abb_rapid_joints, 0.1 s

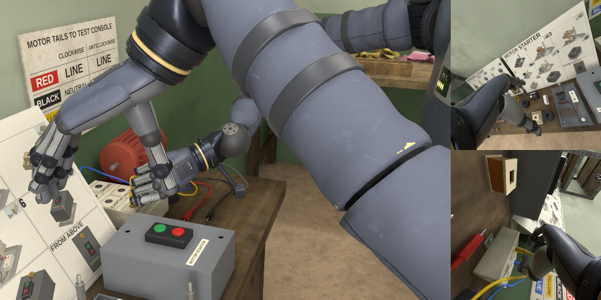R joints 74 36 -110 96 -21 -39 39, 650 -106 849, 86 -23 -45, 28 96 5, 8, tips 18 30 107, 18 64 107, 7 43 74, -10 40 66, -21 39 59. L joints 66 48 -42 107 54 -95 40, 578 261 1067, 0 0 -100, -100 0 0, 96, tips 15 12 123, 21 -106 124, 4 -106 125, -13 -107 122, -28 -104 102. Torso joints 679. Base. Camera 451 658 1275, 3 -92 -39, -100 -3 1
T_ROB_R: MoveAbsJ [73.6,36.5,-110.1,96.1,-20.7,-39.0,39.0], vmax, fine, tool0;
T_ROB_R: g_MoveTo 8.3;
T_ROB_R: Set_thumb [17.9,30.3,106.5];
T_ROB_R: Set_index [17.7,63.8,107.4];
T_ROB_R: Set_middle [6.6,43.4,74.0];
T_ROB_R: Set_ring [-10.1,40.1,65.8];
T_ROB_R: Set_little [-21.4,39.0,59.1];
T_ROB_L: MoveAbsJ [65.9,48.3,-42.0,106.7,54.4,-95.3,40.0], vmax, fine, tool0;
T_ROB_L: g_MoveTo 96.0;
T_ROB_L: Set_thumb [15.0,12.0,123.1];
T_ROB_L: Set_index [21.1,-105.6,124.2];
T_ROB_L: Set_middle [4.0,-106.2,125.3];
T_ROB_L: Set_ring [-12.6,-106.9,121.5];
T_ROB_L: Set_little [-28.2,-104.4,102.2];
Set_torso [679.3];
Set_base [0.0,0.0,0.0];

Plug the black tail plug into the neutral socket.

T_ROB_R: MoveAbsJ [76.4,39.1,-111.3,102.1,-17.1,-41.8,38.8], vmax, fine, tool0;
T_ROB_R: g_MoveTo 8.2;
T_ROB_R: Set_thumb [17.8,29.9,106.8];
T_ROB_R: Set_index [17.7,62.6,107.4];
T_ROB_R: Set_middle [6.6,43.6,73.5];
T_ROB_R: Set_ring [-10.2,40.4,65.9];
T_ROB_R: Set_little [-21.0,39.0,59.1];
T_ROB_L: MoveAbsJ [65.8,48.4,-42.0,106.7,54.3,-95.2,40.1], vmax, fine, tool0;
Set_torso [680.3];
